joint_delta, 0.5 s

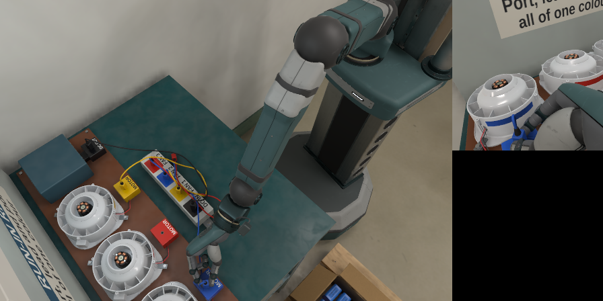R joints -18 61 88 -25 69, 741 253 53, 35 70 -62, 85 -51 -9, 1, tips 17 36 124, 16 58 126, 6 46 63. Torso joints 652. Camera 793 427 914, -29 -44 -85, -83 56 -1

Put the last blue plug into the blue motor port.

R500498499513500499t503533484i506466482m500500500
